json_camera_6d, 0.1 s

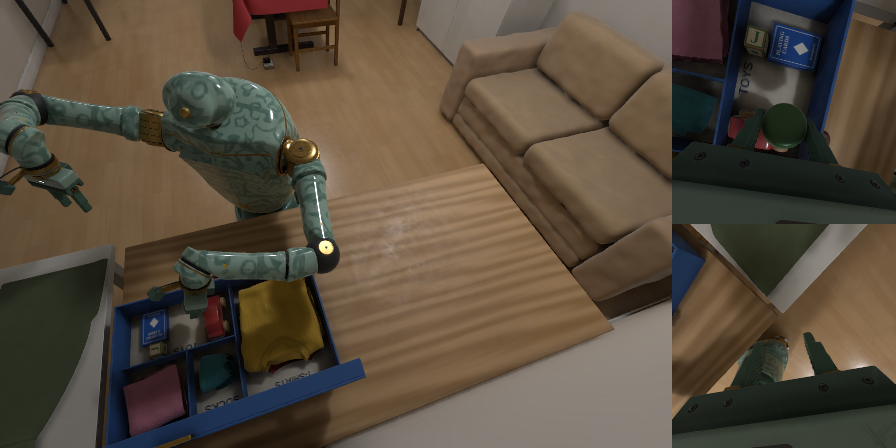R -712 -54 831, -7 63 78, -96 -24 11, 54. L -385 215 818, -37 59 72, -31 -81 50, 53. Base. Camera 1677, 4 -54 -84
{"right": {"position": [-0.712, -0.054, 0.831], "rotation": [-0.255, 0.742, -0.619, -0.965, -0.240, 0.110], "gripper": 0.054}, "left": {"position": [-0.385, 0.215, 0.818], "rotation": [-0.876, 0.034, -0.481, -0.309, -0.806, 0.505], "gripper": 0.053}, "base": [0.000, 0.000, 0.000]}

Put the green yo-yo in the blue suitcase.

{"right": {"position": [-0.712, -0.053, 0.831], "rotation": [-0.255, 0.742, -0.619, -0.965, -0.240, 0.110], "gripper": 0.054}, "left": {"position": [-0.388, 0.220, 0.816], "rotation": [-0.874, 0.034, -0.484, -0.313, -0.803, 0.507], "gripper": 0.050}, "base": [0.000, 0.000, 0.000]}
